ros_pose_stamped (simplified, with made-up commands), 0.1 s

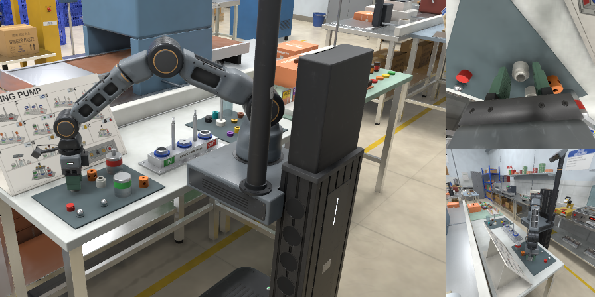R 426 424 28, 0 0 -100, 81 -59 0, 42. Base. Camera -704 1056 730, 59 -69 -43, -75 -66 4
pose: {position: {x: 0.4261, y: 0.4236, z: 0.0281}, orientation: {x: -0.892, y: -0.452, z: -0.001, w: 0.000}}
gripper: {position: 0.0420}
base: {forward: 0.0000, left: 0.0000, turn_left: 0.000}

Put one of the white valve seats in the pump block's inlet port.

pose: {position: {x: 0.4257, y: 0.4233, z: 0.0254}, orientation: {x: -0.892, y: -0.453, z: -0.001, w: 0.000}}
